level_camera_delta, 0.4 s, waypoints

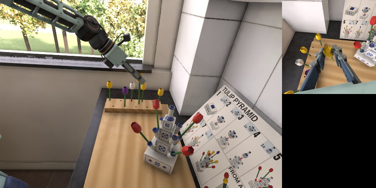R 16 293 630, 69 70 18, 37 -13 -92, 26. Base. Camera 1468, 4 51 86, 100 -8 0

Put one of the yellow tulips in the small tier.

R522460427487512494492 B500500500
